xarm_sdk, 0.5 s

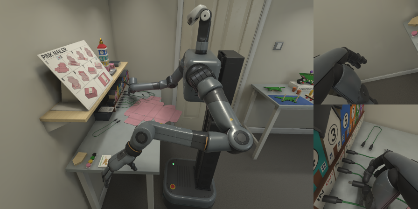R 636 -434 38, 39 6 -92, -8 -99 -10, 0, tips 17 34 108, 25 55 109, 6 45 63, -14 43 56. L 385 524 174, 0 0 -100, -88 -47 0, 96, tips 17 13 122, 29 -106 123, 6 -107 125, -18 -107 121. Base. Camera 187 903 743, 11 -85 -51, -99 -12 0
right.set_servo_cartesian([636.3, -434.1, 38.1, -173.7, -22.2, -7.2])
right.set_gripper_position(0)
right.move_thumb(16.6, 33.5, 108.3)
right.move_index(24.6, 54.7, 109.2)
right.move_middle(5.6, 45.1, 63.1)
right.move_ring(-13.5, 42.7, 56.3)
left.set_servo_cartesian([384.9, 524.4, 174.1, 179.9, 0.2, -62.2])
left.set_gripper_position(850)
left.move_thumb(16.9, 12.6, 122.0)
left.move_index(29.1, -106.0, 123.5)
left.move_middle(5.6, -106.9, 124.6)
left.move_ring(-18.0, -107.0, 121.0)
base.move(0.0, 0.0, 0.0)

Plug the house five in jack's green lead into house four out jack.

right.set_servo_cartesian([647.1, -431.7, 30.2, -173.8, -22.3, -7.6])
right.set_gripper_position(4)
right.move_thumb(18.3, 41.0, 104.6)
right.move_index(24.1, 48.9, 106.0)
right.move_middle(5.6, 45.1, 63.0)
right.move_ring(-13.5, 42.7, 56.2)
left.set_servo_cartesian([384.8, 524.2, 174.3, 179.9, 0.2, -62.2])
